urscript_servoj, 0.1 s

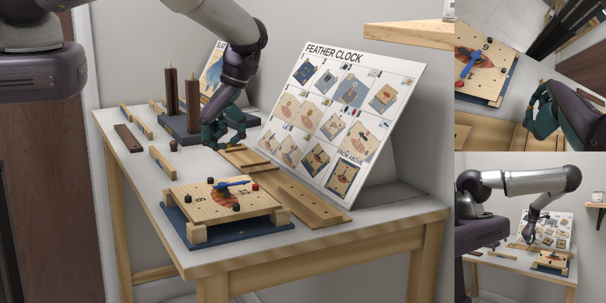R joints 52 82 68 103 109 -78 49, 440 -35 77, 31 -1 -95, -95 8 -31, 2, tips 18 34 106, 18 57 108, 6 45 62, -10 42 56, -22 42 50. Torso joints 846. Base. Camera 240 -1010 410, 19 93 -32, 98 -20 -2
servoj([0.9019, 1.4344, 1.1831, 1.8038, 1.9049, -1.3577, 0.8571])
rq_move(250)
set_thumb([0.018, 0.034, 0.106])
set_index([0.018, 0.057, 0.108])
set_middle([0.006, 0.045, 0.062])
set_ring([-0.010, 0.042, 0.056])
set_little([-0.022, 0.042, 0.050])
set_torso([0.846])
set_base([0.000, 0.000, 0.0000])

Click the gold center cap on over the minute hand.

servoj([1.0342, 1.4049, 1.1760, 1.8021, 1.9339, -1.4242, 0.7189])
rq_move(255)
set_thumb([0.019, 0.039, 0.103])
set_index([0.019, 0.052, 0.105])
set_middle([0.006, 0.044, 0.063])
set_ring([-0.011, 0.042, 0.057])
set_torso([0.842])
